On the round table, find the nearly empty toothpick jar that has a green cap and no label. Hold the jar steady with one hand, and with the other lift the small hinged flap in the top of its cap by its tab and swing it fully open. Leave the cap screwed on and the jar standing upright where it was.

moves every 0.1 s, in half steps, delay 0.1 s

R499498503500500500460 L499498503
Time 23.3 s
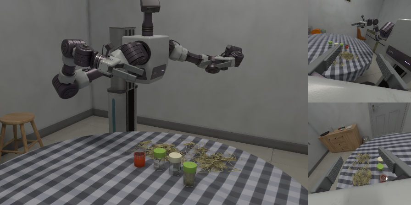C516 R484552527594529482480505402104e395574578 L571556629425507434434504575104e596569732

R496498498502504503460e493488504
R492500491504510507460e483468510
R487502482508516514460e477452509
R480504474511522519464 L498500504
R477506469513528522500e479428496
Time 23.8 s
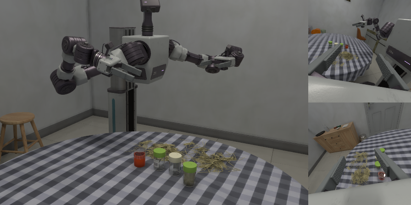C516 R482553525591535477473507404078e393569579 L571555629425507434434503575104e596569732

R477506465514530524500e478414499
R479506464515532526500e484410493
R482502464514532524500e489402493
R483502463512534525500e496400486
R487502461510534524500e503402482
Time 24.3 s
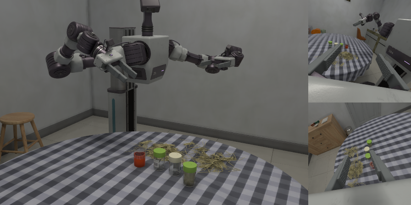C516 R478554516574556462449510415056e389550578 L571556629425507434434503575104e596569732

R491500461510534524500e514396476
R497502460507534524500e525392471
R508502458504536523500e535388465
R517506458501536522500e549390457
R528514456501538522500e567388445
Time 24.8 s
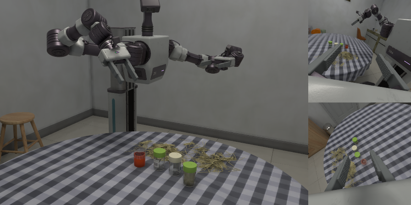C516 R477555506549571449426503433056e392526573 L571556629425507434434503575104e596569732

R539524456500538521500e591402426
R553542460498536517500e605418418
R562558468498532513500e615438415
R564572479498528508500e622452420
R561584490499526505500e619466426
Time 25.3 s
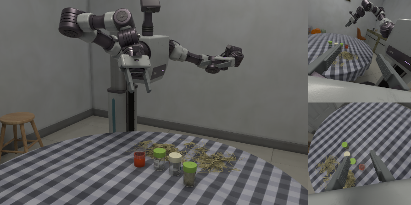C516 R489564496522576439410491457056e413504556 L571556629425507434434503575104e596569732

R556596500500522500500e616492430
R549608508502520496500
R541614518504520495500
R529618525506520494500
R521618532505520493500
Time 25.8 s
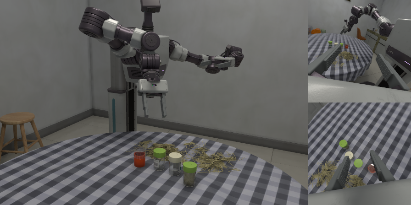C516 R501588496511577437404492474056e438503540 L571556629425508434434503575104e596569732

R511612535507518492500
R507598535507516492500
R501574530506512494500
R500548521504508495500
R500524512
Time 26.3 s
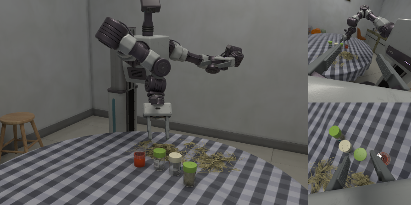C516 R504611503507579440401499487056e456512531 L571556629425508434434503575104e596569732

R500510507
hold
R499500503
hold
hold
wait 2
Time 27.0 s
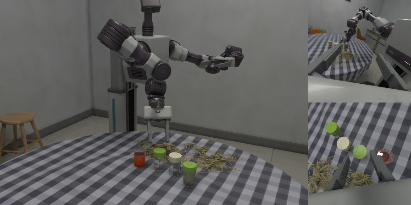C516 R504614504507580440401500488056e458514530 L571556629425507434434503575104e596569732

hold
R498496504 L498498504
hold
R498496504 L499498505
L499498505
L498498504
hold
R498504501
R497522499
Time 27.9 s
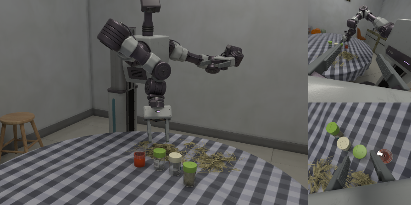C516 R504614504507580440401500488056e458514530 L571555630425507434434503575104e596569733

R498548497
R500572493
R502582487
R502572480
R500552477
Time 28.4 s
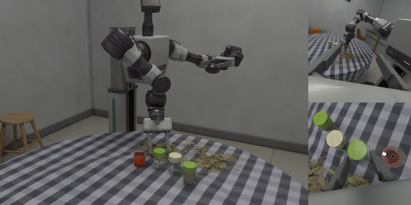C516 R504628502507580440401499488056e462521528 L571555629425508434434503575104e596569733

R501534478
R500522484
R500510493
R499502498
hold
